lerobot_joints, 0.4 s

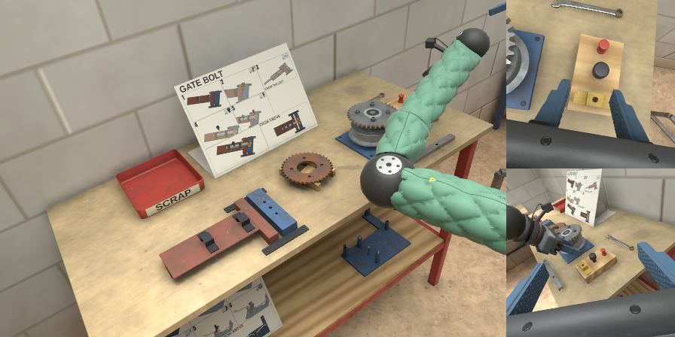R joints 22 50 39 122 -82 88 -5, 565 -550 292, 74 62 -27, 62 -78 -8, 110. L joints 90 2 -77 99 -121 91 69, 702 -314 133, 51 -24 -83, -41 -91 1, 49. Torso joints 485. Base. Camera 424 875 767, 52 -59 -62, -81 -58 -12
{"right_j1.pos": 22.0, "right_j2.pos": 49.8, "right_j3.pos": 39.1, "right_j4.pos": 122.2, "right_j5.pos": -82.0, "right_j6.pos": 88.4, "right_j7.pos": -5.3, "right_grip.pos": 100, "left_j1.pos": 90.3, "left_j2.pos": 2.4, "left_j3.pos": -76.6, "left_j4.pos": 99.4, "left_j5.pos": -120.6, "left_j6.pos": 91.1, "left_j7.pos": 69.2, "left_grip.pos": 45, "t1.pos": 485.1, "forward.pos": 0.0, "left.pos": 0.0, "turn_left.pos": 0.0}

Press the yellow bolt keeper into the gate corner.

{"right_j1.pos": 22.0, "right_j2.pos": 49.8, "right_j3.pos": 39.1, "right_j4.pos": 122.3, "right_j5.pos": -82.0, "right_j6.pos": 88.3, "right_j7.pos": -5.2, "right_grip.pos": 100, "left_j1.pos": 88.7, "left_j2.pos": 0.1, "left_j3.pos": -78.7, "left_j4.pos": 97.8, "left_j5.pos": -121.6, "left_j6.pos": 91.6, "left_j7.pos": 71.6, "left_grip.pos": 45, "t1.pos": 485.2, "forward.pos": 0.0, "left.pos": -0.1, "turn_left.pos": 0.0}
